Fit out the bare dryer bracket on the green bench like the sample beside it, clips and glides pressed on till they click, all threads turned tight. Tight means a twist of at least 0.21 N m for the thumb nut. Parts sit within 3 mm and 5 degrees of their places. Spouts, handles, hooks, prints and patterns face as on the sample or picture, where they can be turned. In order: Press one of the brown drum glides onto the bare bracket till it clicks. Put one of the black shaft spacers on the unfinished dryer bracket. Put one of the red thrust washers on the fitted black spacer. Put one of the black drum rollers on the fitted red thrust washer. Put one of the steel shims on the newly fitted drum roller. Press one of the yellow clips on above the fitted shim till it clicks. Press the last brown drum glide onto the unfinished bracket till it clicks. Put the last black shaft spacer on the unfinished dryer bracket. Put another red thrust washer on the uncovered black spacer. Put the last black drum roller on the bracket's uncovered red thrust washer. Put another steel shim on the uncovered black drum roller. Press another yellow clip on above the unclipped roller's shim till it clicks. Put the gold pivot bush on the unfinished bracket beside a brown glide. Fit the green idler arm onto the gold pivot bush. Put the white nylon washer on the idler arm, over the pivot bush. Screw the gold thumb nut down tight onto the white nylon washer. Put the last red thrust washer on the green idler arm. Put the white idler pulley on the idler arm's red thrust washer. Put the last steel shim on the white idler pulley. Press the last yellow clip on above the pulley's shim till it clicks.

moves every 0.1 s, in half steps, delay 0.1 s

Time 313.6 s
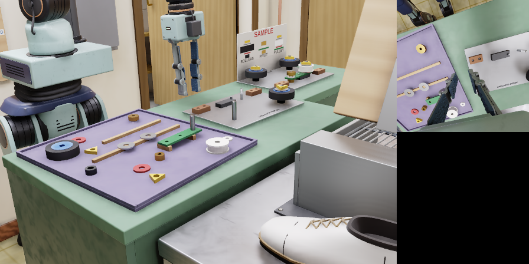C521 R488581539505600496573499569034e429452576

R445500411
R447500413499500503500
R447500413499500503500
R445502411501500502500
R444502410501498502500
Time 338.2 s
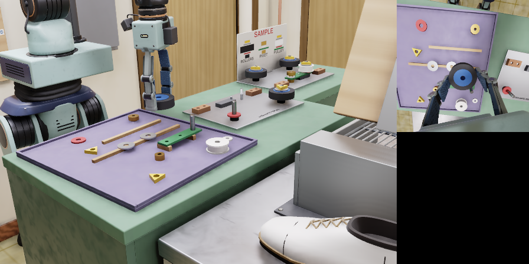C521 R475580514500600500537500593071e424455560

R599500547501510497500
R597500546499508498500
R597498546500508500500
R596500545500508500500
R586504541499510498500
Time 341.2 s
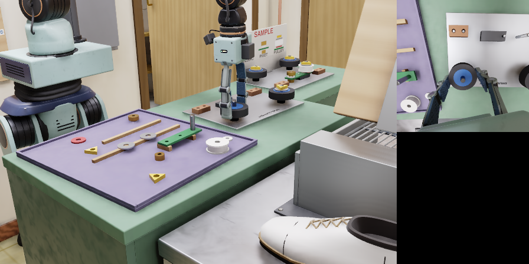C521 R518595535501600500552499586071e452474565

hold
hold
hold
R500496500
R500474500
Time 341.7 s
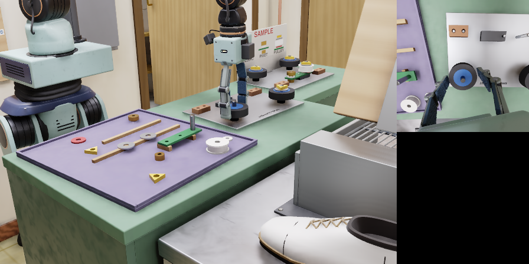C521 R518595535501600500552499586082e452474565

R496450498500498500500
R477438489500488500500
R454444474500476500468
R431464460500468500500
R418486454501464502500
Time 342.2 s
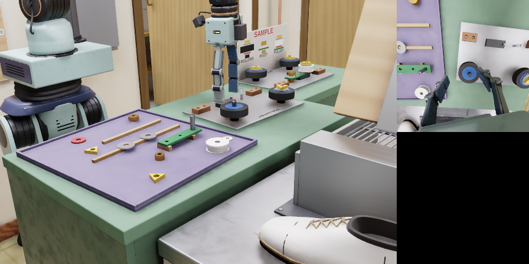C521 R511582531502600500541499591079e445466565

R412498453499464503500
R411500451500464500500
R410500452500462500500
R410500450501462502500
R411502451499462503500
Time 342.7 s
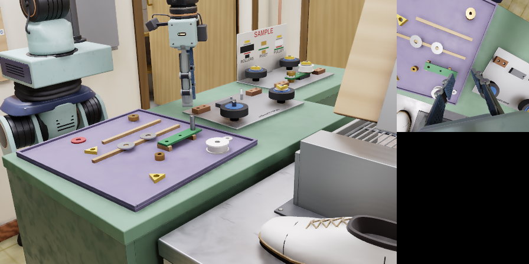C521 R487581518501600500507500600050e430458559

R414504452498462501500
R422514457500464500500
R432524462500464500500e475502478
R456536475501470502500
R479538489499480503500
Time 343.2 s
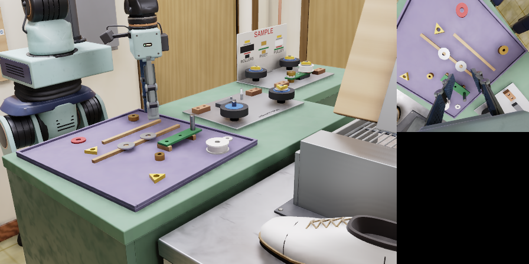C521 R466585506502600500473500596050e419456553

R495524496498490501500
hold
hold
hold
R500518500
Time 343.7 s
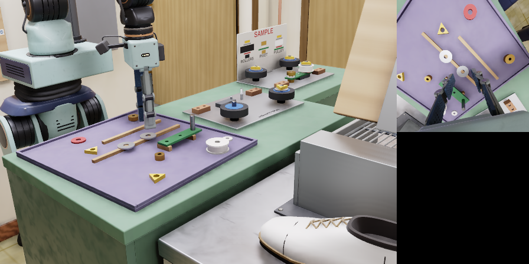C521 R465589506501600500466500594050e419458550

R500536500
R502538499
R502526499
R500514500
R498508501
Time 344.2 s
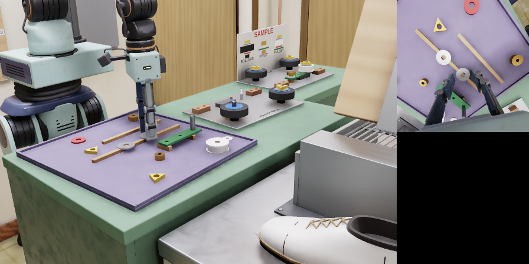C521 R465596505501600500466500594050e422461547

R500504500
R500502500
R500500500500500500483
hold
hold
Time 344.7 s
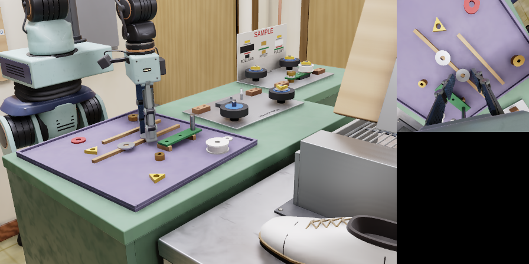C521 R465597506501600500466500594047e422462546

hold
hold
hold
hold
R500500500500500500496
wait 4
R500480500
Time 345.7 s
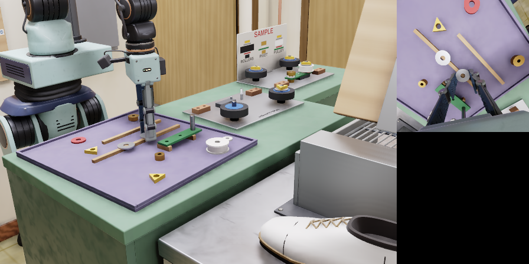C521 R465597505501600500466500594035e422462546

R504458502500504500500
R519436512500514500500
R540428523500522500500
R563446534500526500500
R581472544500528500500
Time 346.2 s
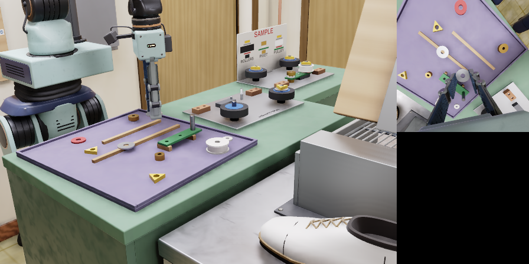C521 R471583509501600500478501598035e420456553

R589490549501528502500
R593498551502526499500
R593500551502526499500
R590500550500528500500
R590500550499528498500
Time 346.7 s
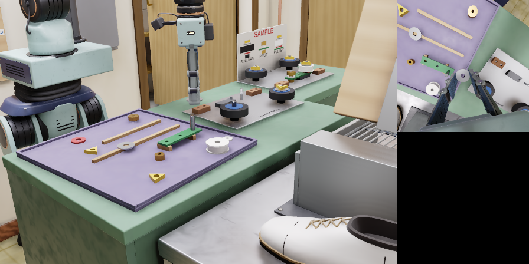C521 R495581522500600501504499600035e432460559

R589502549499526498500
R580504542499526498500
R567510536502526499500
R544516525502522499500
R522522512499516498500
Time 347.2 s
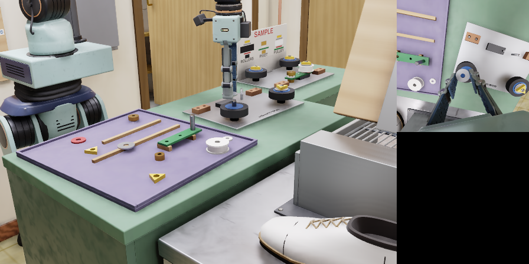C521 R517582534500600501529500596035e446468565

R507514503499508498500
hold
hold
hold
R500502500
R498504501
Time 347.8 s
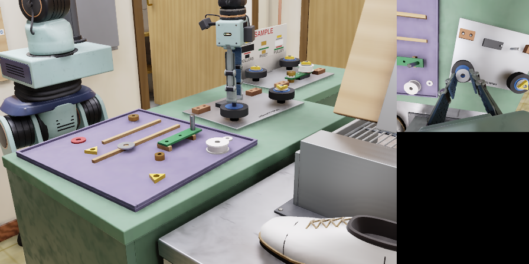C521 R518585535501600500534500594035e448470566

R498508501
R500510500
R500512500
R500512500
R500512500
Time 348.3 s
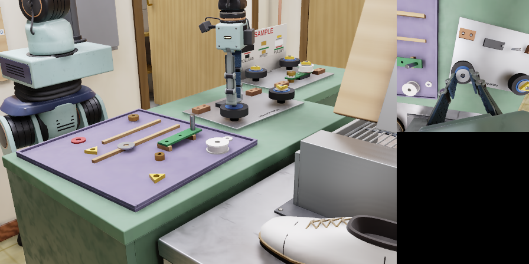C521 R518587535500600500534500594035e449471565

R500510500
R500510500
hold
R500502500
hold
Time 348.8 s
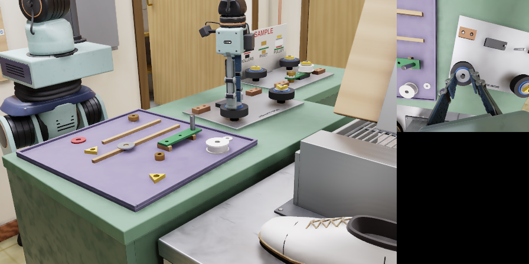C521 R518589535501600500534500594035e450472565

hold
R500502500500500500510
hold
hold
hold
R497486499
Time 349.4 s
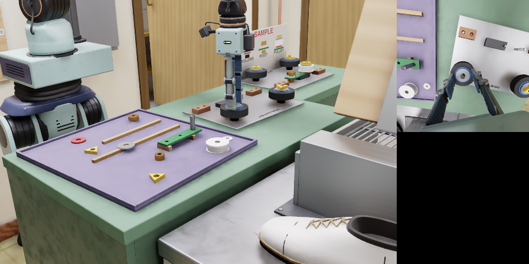C521 R518589535500600500534500594046e450472565

R492462495
R471454483500500500492
R439466465
R414484452
R405494448
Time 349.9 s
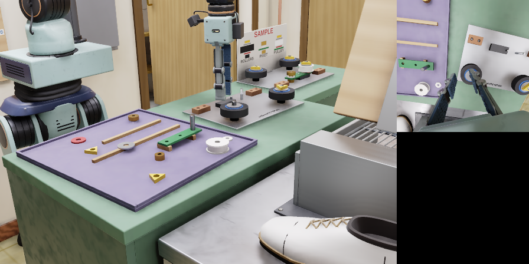C521 R509581530501600500534500594038e443466565

R405500448
R405500448
R407500449
R405500448
R405500448
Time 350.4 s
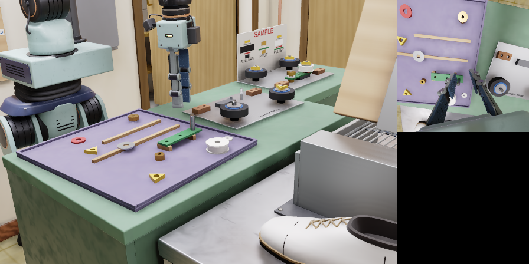C521 R483581516501600500533500594038e429458560

R407500449
R407500449
R406500447
R405500448
R405502448
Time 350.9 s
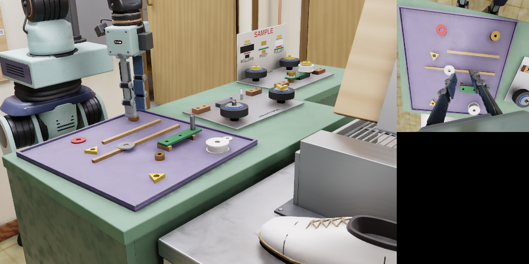C521 R457581501501600500533499594038e417454555

R411510451
R421522455
R441536468
R471542483
R490534495
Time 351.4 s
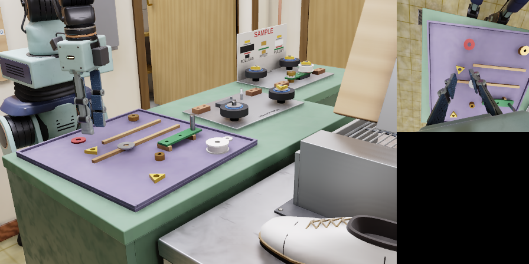C521 R437587490501600500534499594038e410455548

R497518499
hold
hold
hold
R502518499
R502534499
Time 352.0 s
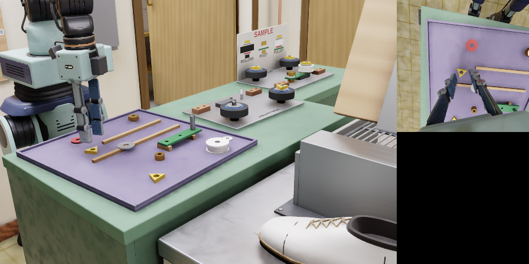C521 R436590490501600500534500594038e410457546

R502536499
R502526499
R500516500
R500508500
hold
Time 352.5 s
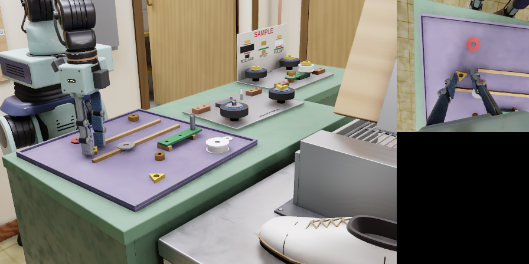C521 R436598490501600500534500594038e412461542

hold
R500500500500500500479
hold
hold
hold
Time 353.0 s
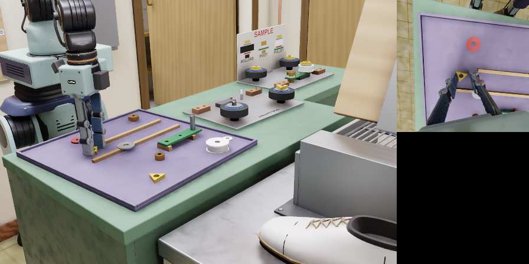C521 R436598490501600500534500594029e412461541

hold
hold
hold
hold
R500480500
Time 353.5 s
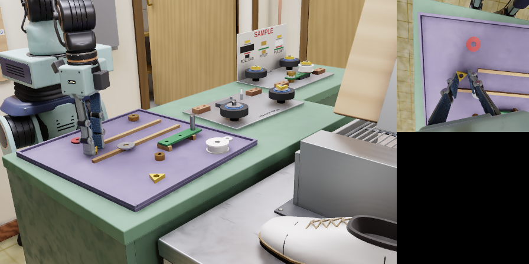C521 R436598490501600500534500594027e412461541

R501456502500502500500
R515432509500512500500
R532422518500522500500
R559436532500526500500
R580462542502528499500
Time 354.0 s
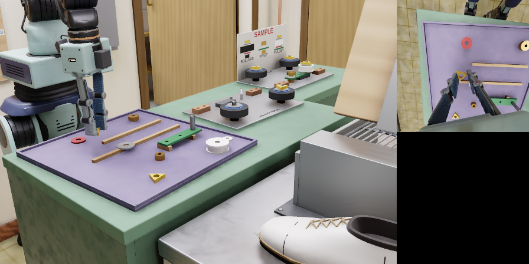C521 R440585492501600500542500591027e411455550

R590484548503528501500
R591496549500526500500
R591500549500526500500
R593500551500528500500
R594500550502530499500
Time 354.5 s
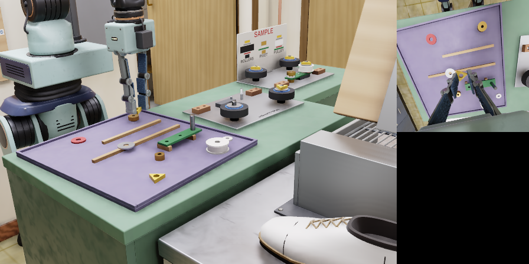C521 R463580504500600500563500577027e421454558

R594502550501528497500e549514526
R591500549501528497500
R591500549500528500500
R591500549500528500500
R593502551499526498500
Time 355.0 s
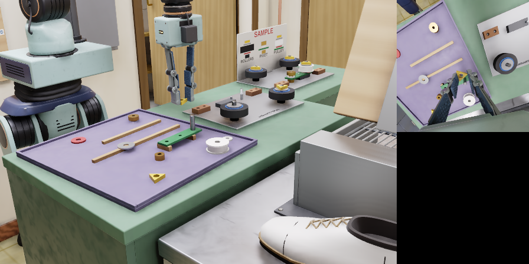C521 R489580518500600500582500557026e434458565

R593500551499528498500
R590500548499528498500
R581504544502528499500
R567510536502526499500
R544518522499522498500
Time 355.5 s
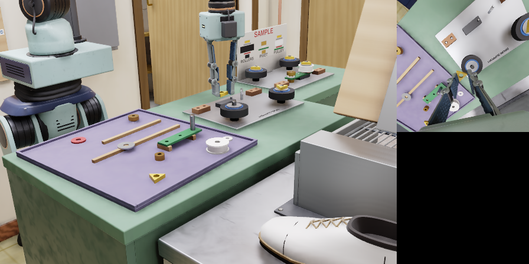C521 R513580532500600500594500534027e448467571

R523522511499516498500
R509514504501508497500
hold
hold
hold
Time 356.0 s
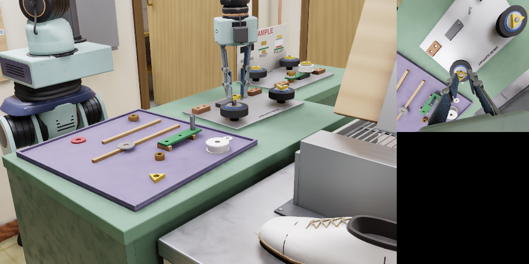C521 R519584535501600500598499522026e452471573

hold
R497504499
R497508499
R498512501
R500512500
R500512500
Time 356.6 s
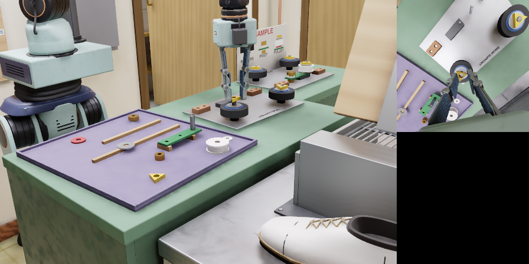C521 R519585535501600500598499522027e452471573

R500510500
R500506500
hold
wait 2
R500502500
R500506500
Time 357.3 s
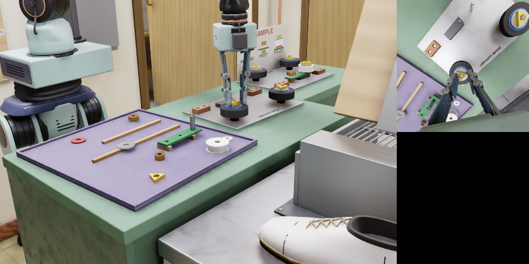C521 R519587535501600500598499522026e453472572

R500508500
R500512500
R500516500
R500520500
R500526500
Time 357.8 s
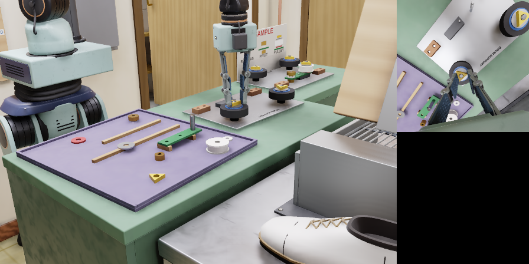C521 R519588535501600500598499522026e454472572

R500530500
R500532500
R500536500
R500540500
R499544498
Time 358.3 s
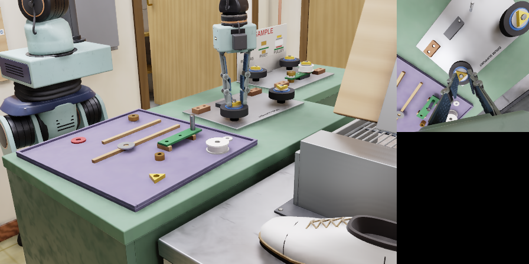C521 R519588535501600500598499522027e454473572

R505504497
hold
hold
R503502498499500498500
hold
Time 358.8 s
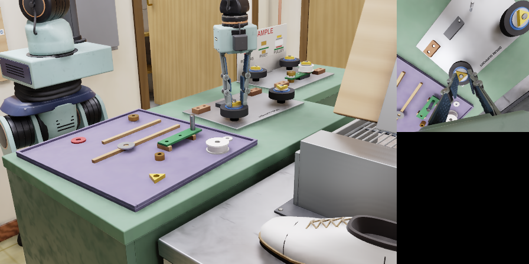C521 R519588535501600500598499522027e454473572

hold
R505500497
R503498498
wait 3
R503498498500500500510
hold
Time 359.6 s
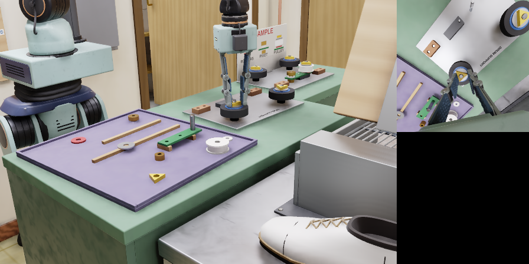C521 R519588535501600500598499522026e454473572

hold
hold
R498488497
R491464489500498500500
R475458466499496498495
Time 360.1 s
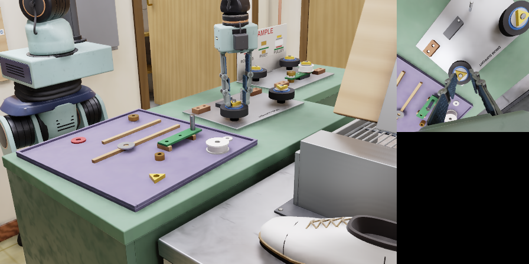C521 R520587535501600500598499522037e453472572

R451472436499496498500
R437490417500496500500
R431498411501496502500
R432500413501496502500
R433500414500496500500
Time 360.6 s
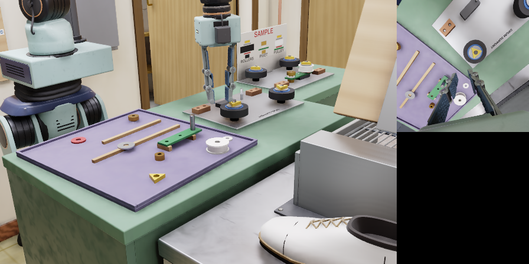C521 R507581517501600500597499526032e445467565

R431500411500494500500
R432500413
R431502411498496501500
R432502413498496501500
R435508418498496501500
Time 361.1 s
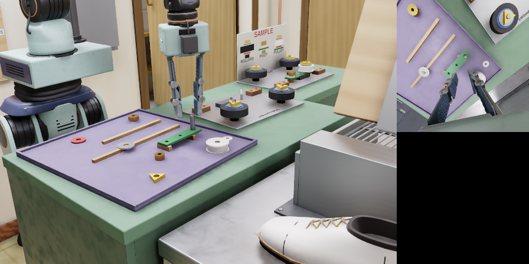C521 R488581493501600500595499530032e438468552

R442524425500494500500
R459538445
R477544470498498501500
R494534490498498501500
R500518500
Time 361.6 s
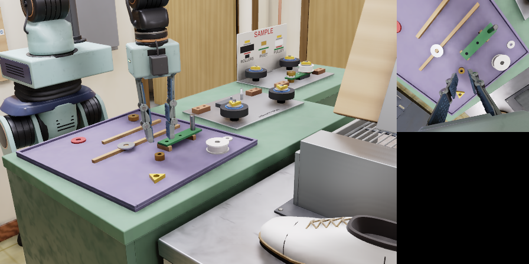C521 R475588476501600500594499533032e434474541

hold
hold
hold
R498518501
R497534502
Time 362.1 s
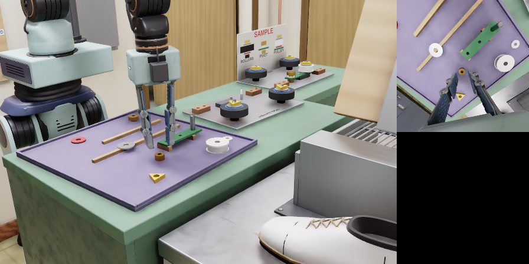C521 R475590476501600500594499534032e435475540

R498536501
R500526500
R500516500
R500508500
hold
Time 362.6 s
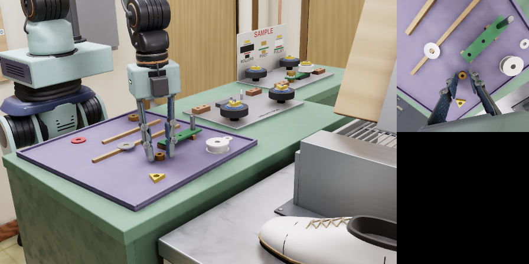C521 R474598477501600500594499534032e436478539

R500500500
R500500500500500500484
hold
hold
hold
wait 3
